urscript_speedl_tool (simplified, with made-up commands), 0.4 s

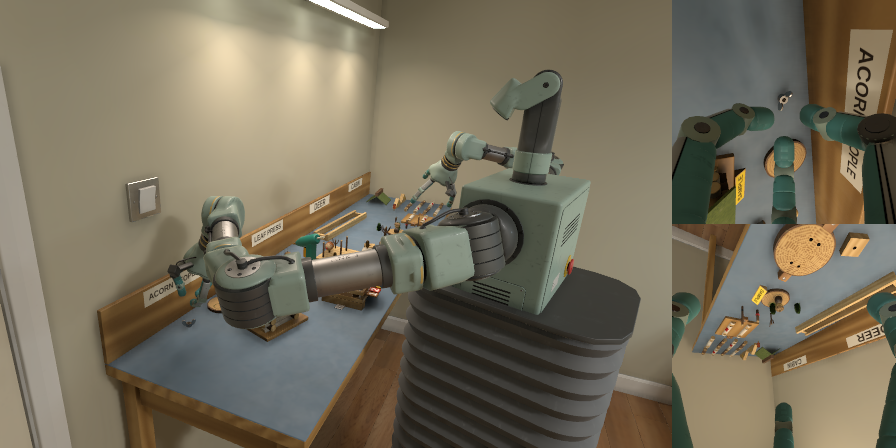R 346 347 1444, -21 79 58, -89 -40 22, 140, tips 0 -78 147, 67 39 147, -68 39 147. L -311 487 889, -38 91 18, -92 -38 -2, 23, tips 0 23 145, 15 -9 144, -16 -9 145. Base. Camera 597, 2 31 95, 100 -5 0

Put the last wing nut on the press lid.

right: speedl(in_tool([0.000, 0.000, 0.000, 0.00, 0.00, 0.00]), a=5)
right: rq_move(3)
right: set_thumb([0.000, 0.000, 0.000])
right: set_index([0.000, 0.000, 0.000])
right: set_middle([0.000, 0.000, 0.000])
left: speedl(in_tool([-0.053, 0.029, 0.018, 0.25, 0.16, -0.52]), a=5)
left: rq_move(196)
left: set_thumb([0.000, 0.022, 0.012])
left: set_index([0.039, -0.022, 0.019])
left: set_middle([-0.038, -0.022, 0.019])
set_base([0.000, 0.000, 0.000])
